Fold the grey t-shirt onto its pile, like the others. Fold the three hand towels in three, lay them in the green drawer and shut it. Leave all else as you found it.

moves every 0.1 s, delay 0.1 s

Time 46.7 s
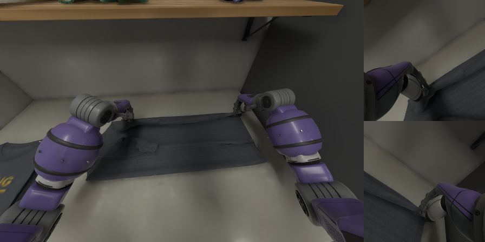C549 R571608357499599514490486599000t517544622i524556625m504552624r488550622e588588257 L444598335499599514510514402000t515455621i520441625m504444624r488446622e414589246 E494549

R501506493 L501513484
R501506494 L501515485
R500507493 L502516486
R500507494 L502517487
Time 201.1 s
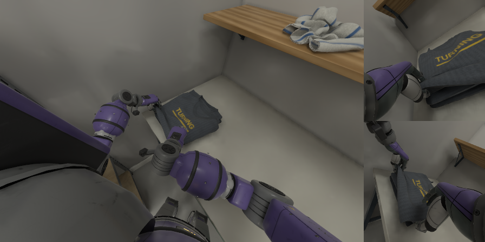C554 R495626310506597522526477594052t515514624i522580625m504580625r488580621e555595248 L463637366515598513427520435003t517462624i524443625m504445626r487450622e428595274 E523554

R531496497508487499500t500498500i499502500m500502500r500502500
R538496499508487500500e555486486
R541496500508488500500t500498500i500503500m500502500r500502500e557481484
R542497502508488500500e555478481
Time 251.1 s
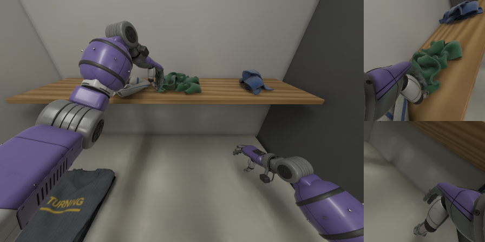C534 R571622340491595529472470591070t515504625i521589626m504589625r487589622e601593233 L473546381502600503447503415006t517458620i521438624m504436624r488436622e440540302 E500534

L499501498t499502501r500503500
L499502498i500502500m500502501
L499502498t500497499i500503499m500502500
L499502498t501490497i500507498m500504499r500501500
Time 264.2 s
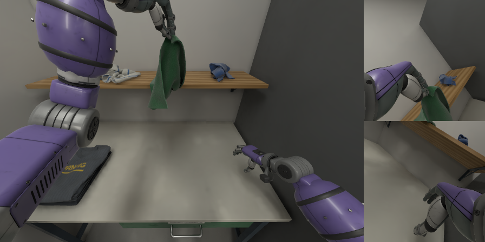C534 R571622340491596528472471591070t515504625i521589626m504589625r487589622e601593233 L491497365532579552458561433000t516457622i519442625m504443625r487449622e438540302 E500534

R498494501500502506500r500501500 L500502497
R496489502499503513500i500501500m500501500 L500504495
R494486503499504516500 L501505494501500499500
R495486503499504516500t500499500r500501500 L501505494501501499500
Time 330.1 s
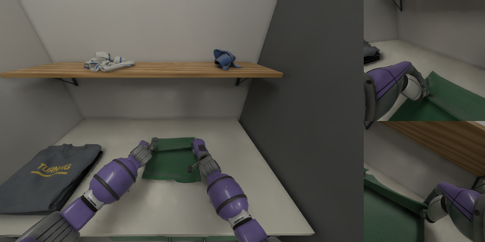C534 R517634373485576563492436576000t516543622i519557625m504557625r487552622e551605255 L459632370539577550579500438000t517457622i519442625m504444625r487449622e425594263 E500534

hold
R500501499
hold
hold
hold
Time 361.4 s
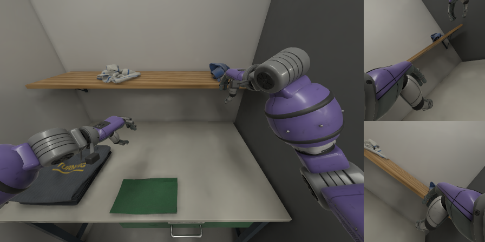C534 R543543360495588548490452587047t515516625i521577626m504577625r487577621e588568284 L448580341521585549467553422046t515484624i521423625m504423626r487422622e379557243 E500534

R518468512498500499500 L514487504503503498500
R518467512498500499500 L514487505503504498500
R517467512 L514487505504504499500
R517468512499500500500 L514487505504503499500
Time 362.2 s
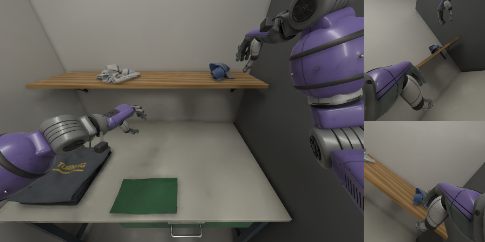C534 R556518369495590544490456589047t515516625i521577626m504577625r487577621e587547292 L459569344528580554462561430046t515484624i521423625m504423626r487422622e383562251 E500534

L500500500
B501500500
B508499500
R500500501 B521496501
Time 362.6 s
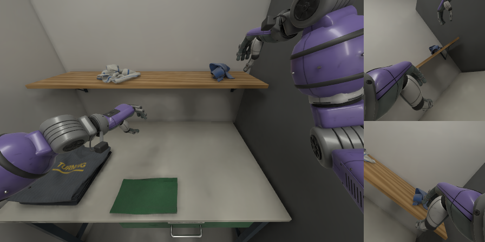C534 R557518369495590544490456589047t515516625i521577626m504577625r487577621e587547292 L459569344528579554462561430046t515484624i521423625m504423626r487422622e383562251 E500534

B536493501
B548491501
B558489501
B562488502
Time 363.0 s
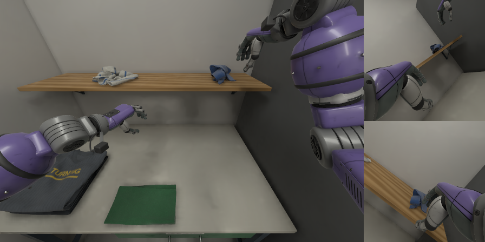C534 R557518369495590544490456589047t515516625i521577626m504577625r487577621e587547293 L459569344528579554462561430046t515484624i521423625m504423626r487422622e383562251 E500534

B560488502
B554490502
B545492501
B531494501
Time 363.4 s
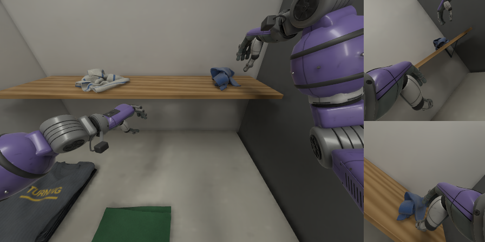C534 R557518369495590544490456589047t515516625i521577626m504577625r487577621e586547291 L459569344528579554462561430046t515484624i521423625m504423626r487422622e383562250 E500534

B515497500
hold
hold
hold
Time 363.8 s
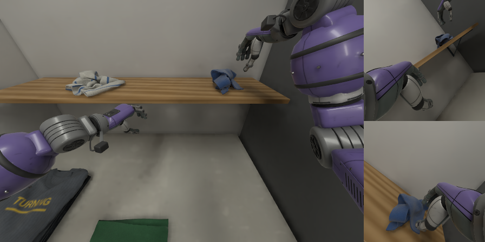C534 R557518369495590543490456589047t515516625i521577626m504577625r487577621e586547291 L459569344528580554462561430046t515484624i521423625m504423626r487422622e383562250 E500534

hold
hold
hold
hold
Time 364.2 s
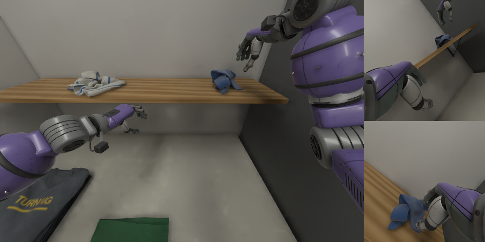C534 R557518369495590544490456589047t515516625i521577626m504577625r487577621e587547292 L459569344528579554462561430046t515484624i521423625m504423626r487422622e383562250 E500534

hold
hold
hold
B501500500
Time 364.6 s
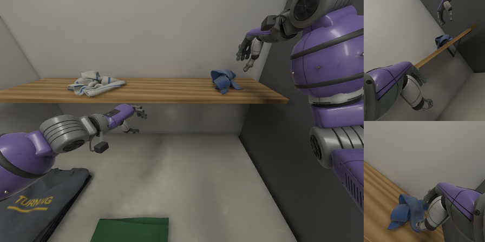C534 R557518369495590544490456589047t515516625i521577626m504577625r487577621e587547292 L459569344529579554462561430046t515484624i521423625m504423626r487422622e383562251 E500534

B503500500
hold
B502500500
hold
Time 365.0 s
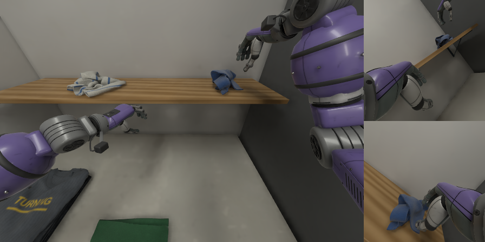C534 R557518369495590544490456589047t515516625i521577626m504577625r487577621e587547292 L459569344529579554462561430046t515484624i521423625m504423626r487422622e383562251 E500534

B502500499
B503500499
B504500500
B505500500
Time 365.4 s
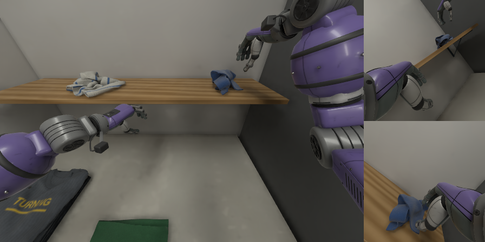C534 R557518369495590544490456589047t515516625i521577626m504577625r487577621e587547292 L459569344529579554462561430046t515484624i521423625m504423626r487422622e383562251 E500534

B505500500
B505500499
B505500499
B505500499
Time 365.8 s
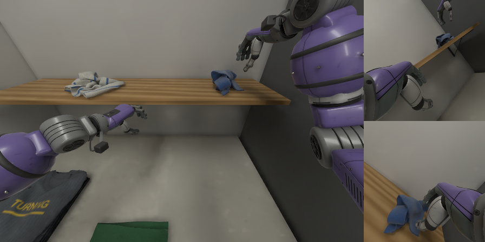C534 R557518369495590544490456589047t515516625i521577626m504577625r487577621e587547292 L459569344529579554462561430046t515484624i521423625m504423626r487422622e383562251 E500534

B505500500
B504500500
B503500500
hold
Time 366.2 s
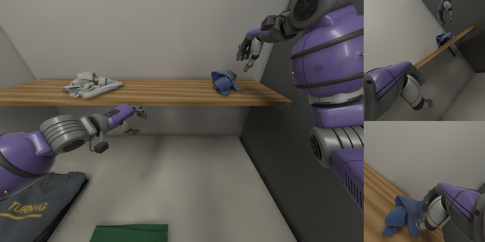C534 R557518369495590544490456589047t515516625i521577626m504577625r487577621e587547292 L459569344528579554462561430046t515484624i521423625m504423626r487422622e383562250 E500534

hold
hold
hold
hold
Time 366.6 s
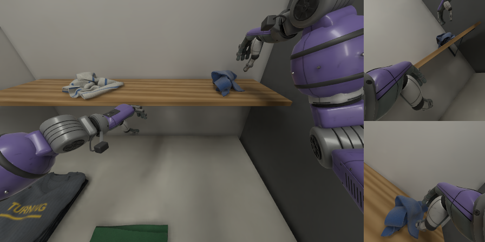C534 R557518369495590544490456589047t515516625i521577626m504577625r487577621e587547292 L459569344529579554462561430046t515484624i521423625m504423626r487422622e383562251 E500534

hold
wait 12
R506506510497498499500
R511511520494496499500
R513514525492495499500
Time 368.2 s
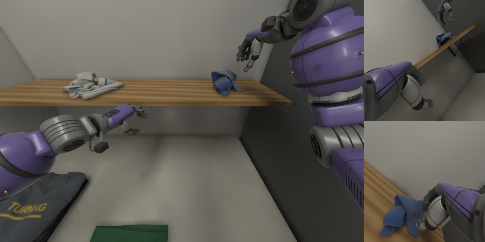C534 R558519371495591541488458590047t515516625i521577626m504577625r487577621e587546292 L459569344528579554462561430046t515484624i521423625m504423626r487422622e383562251 E500534

R513515524492495499500
R511515520492495498500
R510514518492496498500
R509514516492496498500
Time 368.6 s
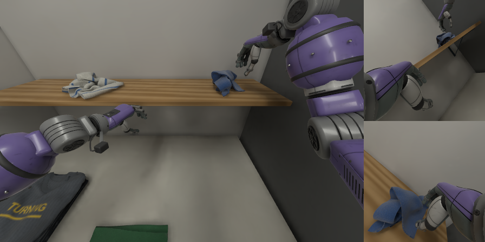C534 R563526380494595530481470593047t515516625i521577626m504577625r487577621e584542294 L459569344528579554462561430046t515484624i521423625m504423626r487422622e383562251 E500534

R507515513493495499500
R505515510493495498500
R505516509493496498500
R504515508494497498500
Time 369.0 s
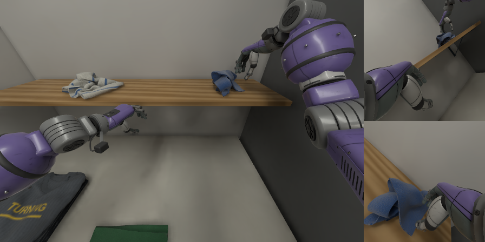C534 R566532384495598518474481595047t515516625i521577626m504577625r487577621e581536296 L459569344528579554462561430046t515484624i521423625m504423626r487422622e383562251 E500534

R504516507494497498500
R502515505494497498500
R501515503494497498500
R501509502496498498500
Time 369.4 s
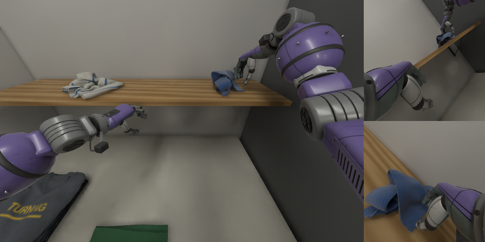C534 R567538387497600509469490595047t515516625i521577626m504577625r487577621e577532297 L459569344528579554462561430046t515484624i521423625m504423626r487422622e383562251 E500534

R500504501
hold
hold
hold
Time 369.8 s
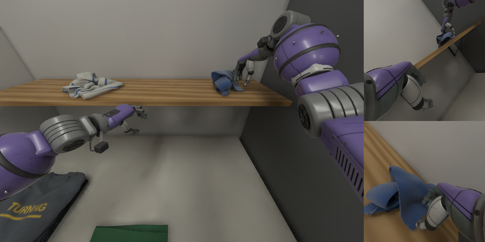C534 R567540387498600506468493594047t515516625i521577626m504577625r487577621e575530298 L459569344529579554462561430046t515484624i521423625m504423626r487422622e383562251 E500534

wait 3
R500503499 L502502492
R500507499 L504504485
R499510498 L506505480
R499509498 L506505480
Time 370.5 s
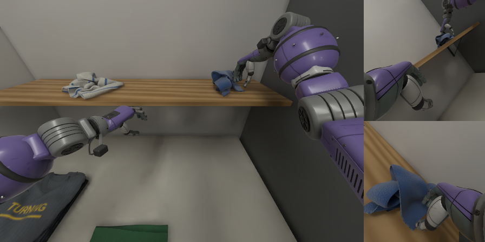C534 R567542387498600507468493594047t515516625i521577626m504577625r487577621e576532298 L460570341529579554462561430046t515484624i521423625m504423626r487422622e382562249 E500534

R499509498 L506505480
R499509499 L505505482
L503503489
hold
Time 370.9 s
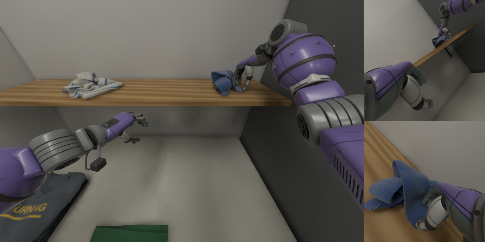C534 R567545386498600507468493594047t515516625i521577626m504577625r487577621e577536297 L462572334528579554462561430046t515484624i521423625m504423626r487422622e381562244 E500534

R500501500
L500500500
hold
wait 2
R500502501
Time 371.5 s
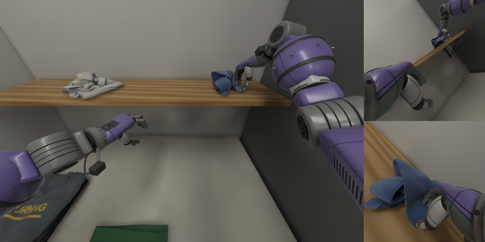C534 R567546386498600506468493594046t515516624i521578626m504577625r487577621e577536297 L462572332528579554462561430046t515484624i521423625m504423626r487422622e381562244 E500534

hold
R500502500
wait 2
R501502499t500502500i500498500m500498501r500499500
R501502498t501506499i500496499m500499500r500494500
R502502497t501515497i499490498m500496499
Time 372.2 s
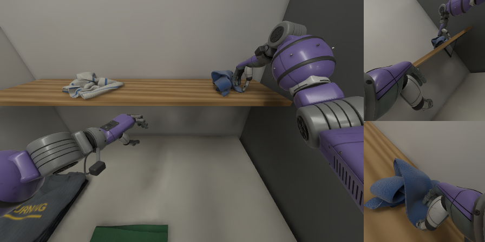C534 R567546386498600506468493594044t515518624i521577626m504576625r487577621e578536297 L462572332528579554462561430046t515484624i521423625m504423626r487422622e381562244 E500534

R502502497t502524495i499486497m500493498r500494500
R501501497499500500500t502526493i499485497m500492498
R500500497t502520494i500488497m500492499r500496500
R500500497t501510497i500492498m500493499r500494500
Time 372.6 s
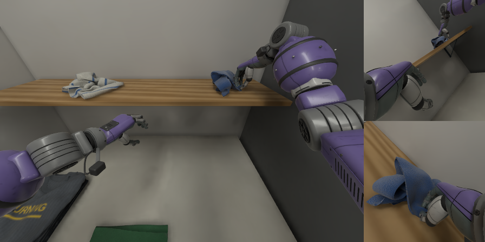C534 R567546384498600505468494595009t517542619i520562623m504569623r487570621e579538297 L462572332529579554462561430046t515484624i521423625m504423626r487422622e381562244 E500534

R501501497t500502500i500496499m500496500r500494500
R502501498t499499501i500497500r500495500
R502500498t499498502m500498501r500496500
R501500498499500500500t499497502i500497501r500497500
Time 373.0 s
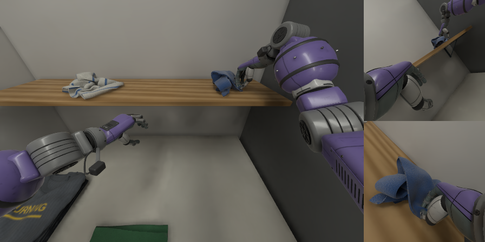C534 R568546383498600505468494595006t517542620i521561623m504565623r487564621e580539296 L462572332528579554462561430046t515484624i521423625m504423626r487422622e381562244 E500534

R501500498t500500501i500497500r500497500
R500501498t500503500i500496500m500497500r500497500
R501501498t500505499i500495499m500497500r500497500
R501501498i500495499m500496500
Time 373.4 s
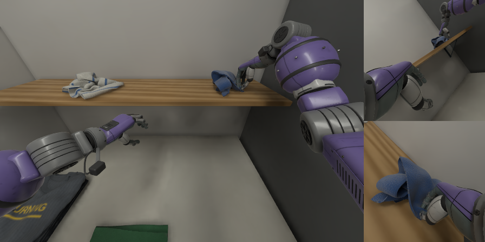C534 R568546382498600505468495595005t516541622i521559624m504563624r487560621e580539296 L462572332528579554462561430046t515484624i521423625m504423626r487422622e381562244 E500534

R501501498499500499500t501508497i500493498m500496499r500497500
Rt501510496i500492497m500495498
R500501499t501513495i500490497m501495498
R500501499499500500500t501517493i499487496m501494498
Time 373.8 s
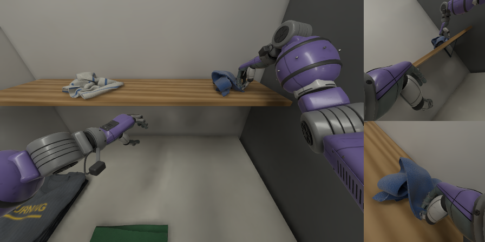C534 R568546382499600504468496595004t516541622i521558624m504560624r487557621e580539296 L462572332529579554462561430046t515484624i521423625m504423626r487422622e381562244 E500534

Rt502519491i499486495m501493498
Rt502521490i499485494m500493497r500499500
Rt502522490i499484494m500492497r500498500
hold
Rt502522489
Rt502523489i500483493m500492497r500498500
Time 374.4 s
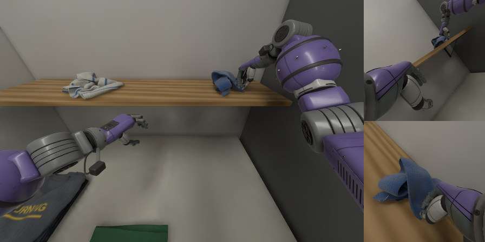C534 R568546381499600503468496595002t516542622i520558625m504559625r487555621e580539296 L462572332529579554462561430046t515484624i521423625m504423626r487422622e381562244 E500534

hold
hold
Ri499482493
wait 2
R500497500t502524489m501492497
R500491499
R500486498m501491496r500499500
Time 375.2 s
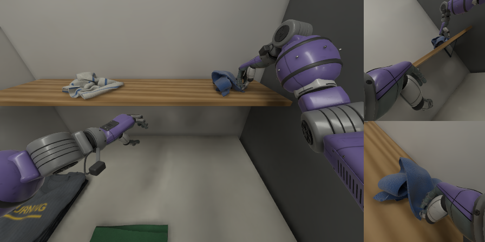C534 R569546381499600503468497595002t517541622i523558625m503558625r487553621e580538296 L462572332528579554462561430046t515484624i521423625m504423626r487422622e381562244 E500534

R499482497t502525488i497481492
R498479495503499501500
R495477493507499502500
R492474490509499503500
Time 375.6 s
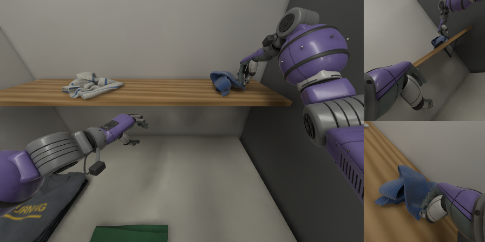C534 R568539380498600505467495594002t517542623i521559625m504558625r487552621e580535296 L462572332528579554462561430046t515484624i521423625m504423626r487422622e381562244 E500534

R488472488509499504500
R485470486509499504500
R485470486508500503500 L500500500
R484471486508500503500
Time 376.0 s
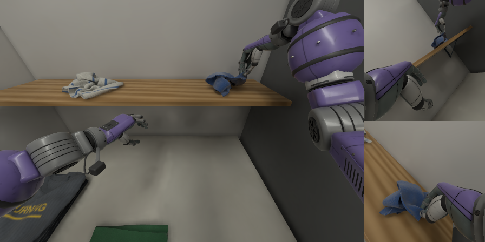C534 R563527376494598518467481592001t516542622i521559626m504558625r487552621e583537295 L462572332529579554462561430046t515484624i521423625m504423626r487422622e381562244 E500534

R484473486508499503500
R485476487508498503500
R486477488507498503500
R486478489506499503500
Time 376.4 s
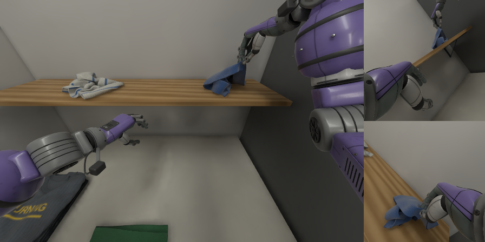C534 R557516371490595529467469589001t516542622i521559626m504558625r487552621e583538295 L462572332529579554462561430046t515484624i521423625m504423626r487422622e381562244 E500534

R486479489506499503500
R486480489507498503500
R486480489507498503500
R486481489506498503500r500499500
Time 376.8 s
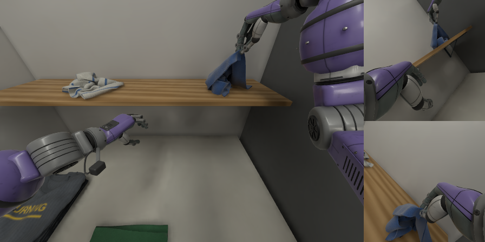C534 R551507366486592538467460585001t516543622i521559626m504558625r487552621e582537295 L462572332529579554462561430046t515484624i521423625m504423626r487422622e381562244 E500534

R485482490506499503500
R485484490506499503500
R486486491506498502500
R491491494504499501500
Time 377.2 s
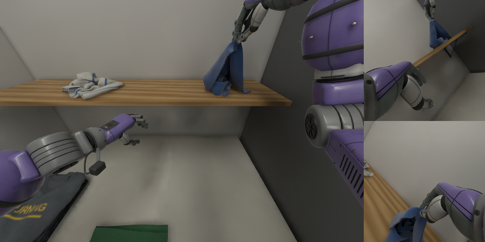C534 R545500362481587545467451581001t516543622i521560626m504558625r487551621e581536296 L462572332528579554462561430046t515484624i521423625m504423626r487422622e381562244 E500534

hold
R500499500
hold
hold
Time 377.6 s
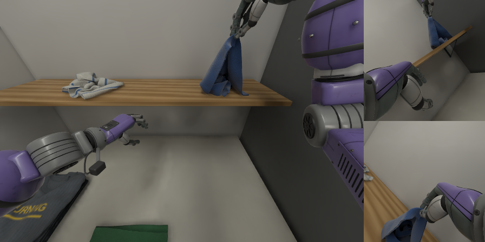C534 R543497361480585548467448579001t516543622i521560626m504558625r487551621e580536296 L462572332528579554462561430046t515484624i521423625m504423626r487422622e381562244 E500534

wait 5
B494501500
B482503500
B467506500
B454508500
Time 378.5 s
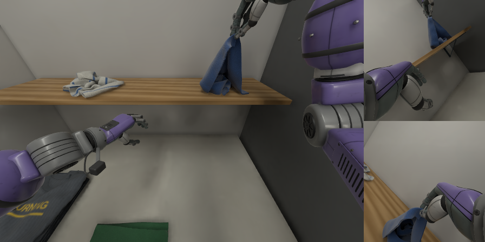C535 R543498361480586547467449579001t516543622i521560626m504558625r487551621e580536296 L462573332528580553462560430046t515484624i521423625m504423626r487422622e381562244 E500534

B445510500
B440511500
B439511500
B442511500
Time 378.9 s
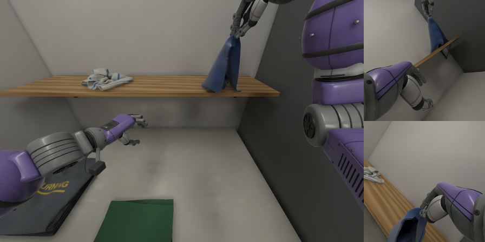C534 R543497361480585548467448579001t516543622i521560626m504558625r487551621e581536300 L462572332528579554462561430046t515484624i521423625m504423626r487422622e381562247 E500534

B450509500
B461507500
B476504500
B490502500
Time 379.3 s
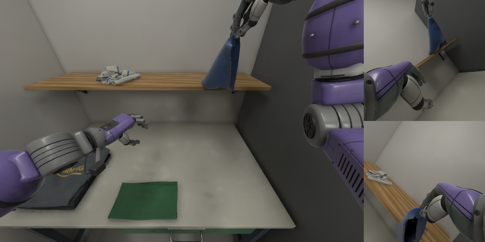C534 R543497361480585548467448579001t516543622i521560626m504558625r487551621e581536299 L462572333529579554462561431046t515484624i521423625m504423626r487422622e381562247 E500534

hold
hold
hold
hold
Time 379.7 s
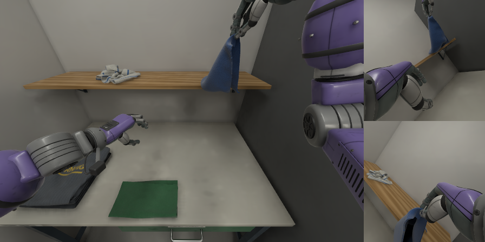C534 R543497361480586548467448579001t516543622i521560626m504558625r487551621e580536296 L462572332528579554462561430046t515484624i521423625m504423626r487422622e381562243 E500534

hold
hold
hold
hold
